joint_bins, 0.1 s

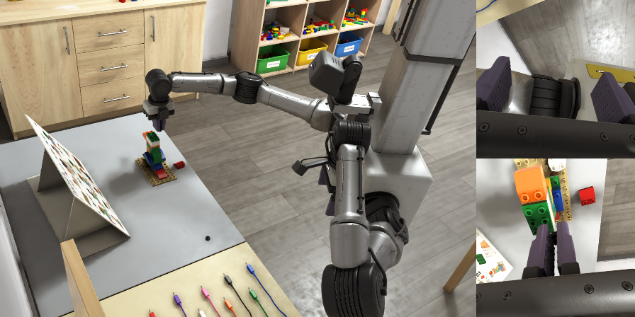R joints 86 36 -75 62 81 -100 84, 664 -326 185, -1 0 -100, -86 -51 0, 8. L joints 128 54 -63 136 149 -108 98, 200 221 427, 1 1 -100, 1 -100 -1, 94. Torso joints 201. Base. Camera 526 1004 1182, -9 -76 -64, -99 2 11

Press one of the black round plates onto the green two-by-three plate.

129 123 128 115 126 129 120 0 128 128 128 128 128 128 128 255 128 128 128 128
